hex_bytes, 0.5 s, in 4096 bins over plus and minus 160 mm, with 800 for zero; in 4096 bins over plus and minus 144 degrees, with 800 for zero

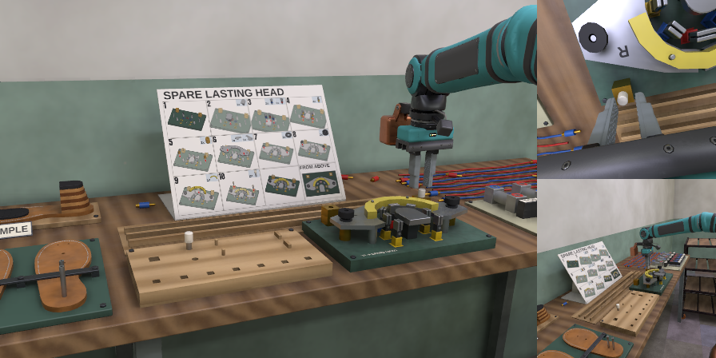R 332 311 1076, 1 100 -1, -93 1 -36, 25. Base. Camera 379, 0 28 96, 100 -2 0

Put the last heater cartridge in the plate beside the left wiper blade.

86CDDF7557FF802800C6D800800800
